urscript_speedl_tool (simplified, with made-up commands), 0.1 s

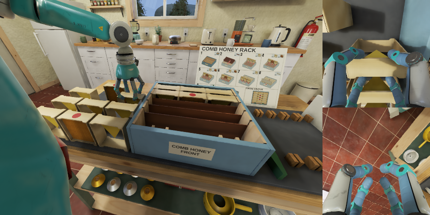R 468 147 -225, 3 100 0, 40 -1 92, 22, tips 0 -18 123, 18 0 123, 0 18 123, -18 0 123. L -124 237 441, 0 100 -1, 83 1 55, 56, tips 0 35 124, 35 0 123, 0 -35 123, -34 0 123. Base. Head 46 34. Camera 360, 0 56 83, 100 0 0

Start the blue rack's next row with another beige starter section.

right: speedl(in_tool([0.000, 0.000, 0.000, 0.00, 0.00, 0.00]), a=5)
right: rq_move(210)
right: set_thumb([0.000, 0.000, 0.000])
right: set_index([0.000, 0.000, 0.000])
right: set_middle([0.000, 0.000, 0.000])
right: set_ring([0.000, 0.000, 0.000])
left: speedl(in_tool([-0.008, 0.000, -0.007, 0.00, 0.00, 0.00]), a=5)
left: rq_move(172)
left: set_thumb([0.000, 0.000, 0.000])
left: set_index([0.000, 0.000, 0.000])
left: set_middle([0.000, 0.000, 0.000])
left: set_ring([0.000, 0.000, 0.000])
set_base([0.000, 0.000, 0.00])
set_head([0.00, 0.00])
